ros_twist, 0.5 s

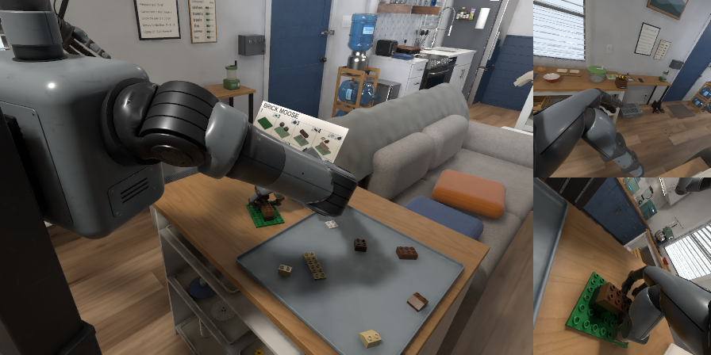R 531 -160 32, 21 22 -95, -51 85 8, 16, tips 15 24 107, 26 68 109, 6 45 64, -14 43 57. L 440 349 468, 66 -33 -67, -41 -91 5, 96, tips 17 13 122, 29 -106 123, 6 -107 125, -18 -107 121. Base. Camera -263 -501 617, 81 34 -48, 41 -91 4

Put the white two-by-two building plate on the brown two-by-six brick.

right_twist: {linear: {x: 0.002, y: -0.005, z: 0.041}, angular: {x: 0.00, y: 0.01, z: -0.03}}
right_gripper: {position: 0.027}
right_thumb: {thumb_x: 0.003, thumb_y: -0.013, thumb_z: 0.001}
right_index: {index_x: 0.001, index_y: 0.017, index_z: 0.000}
right_middle: {middle_x: 0.000, middle_y: 0.001, middle_z: 0.013}
right_ring: {ring_x: 0.000, ring_y: -0.006, ring_z: 0.015}
left_twist: {linear: {x: 0.000, y: 0.000, z: 0.000}, angular: {x: 0.00, y: 0.00, z: 0.00}}
left_gripper: {position: 0.096}
left_thumb: {thumb_x: 0.000, thumb_y: 0.000, thumb_z: 0.000}
left_index: {index_x: 0.000, index_y: 0.000, index_z: 0.000}
left_middle: {middle_x: 0.000, middle_y: 0.000, middle_z: 0.000}
left_ring: {ring_x: 0.000, ring_y: 0.000, ring_z: 0.000}
cmd_vel: {linear: {x: 0.000, y: 0.000}, angular: {z: 0.000}}
